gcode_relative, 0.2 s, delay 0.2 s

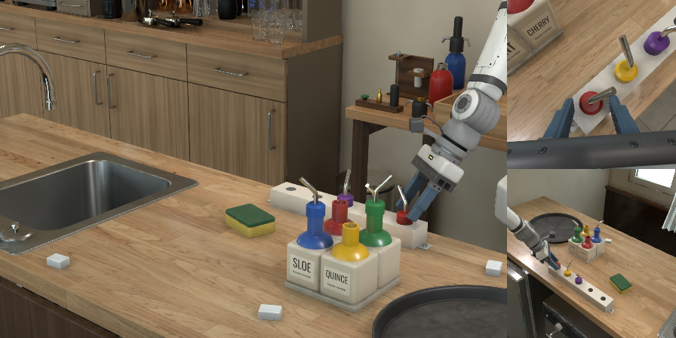R 535 -168 67, 39 -39 -84, -70 -72 0, 47. Base. Camera 1950 439 693, -78 -53 -34, -56 83 -1

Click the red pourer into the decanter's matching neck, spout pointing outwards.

G91 G1 X0.1 Y-0.4 Z-0.6
